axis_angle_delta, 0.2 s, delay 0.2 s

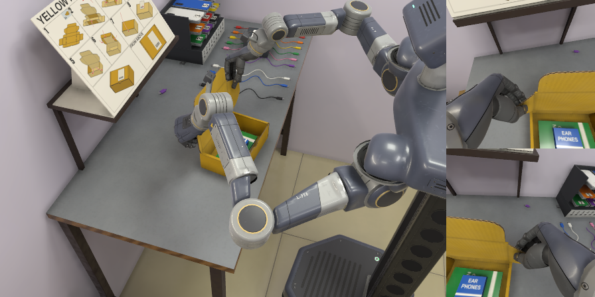R 592 -131 177, -2 47 -88, 95 -27 -17, 0, tips 15 39 125, 21 53 125, 4 53 126, -13 53 123, -28 50 109. L 591 129 179, -2 -47 -88, -93 -32 19, 0, tips 16 -38 124, 21 -52 125, 4 -51 125, -12 -49 122, -28 -49 110. Base. Camera 140 856 1005, 31 -62 -73, -90 -43 -2

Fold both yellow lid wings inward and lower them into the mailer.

right position: -1.6 0.5 -0.2; rotation: -0.01 0.40 -0.92 22.9; thumb: 0.1 1.6 -0.6; index: -0.1 -0.5 -0.2; middle: 0.0 -0.4 -0.2; ring: 0.1 -0.5 -0.2; little: 0.1 -0.1 0.0
left position: -1.6 -0.6 -0.2; rotation: -0.01 0.40 0.92 21.5; gripper: 0.0; thumb: 0.0 -1.3 -0.5; index: -0.1 0.5 -0.2; middle: 0.1 0.3 -0.2; ring: 0.0 0.2 -0.1; little: 0.0 -0.1 0.0
base: 0.0 0.0 0.0
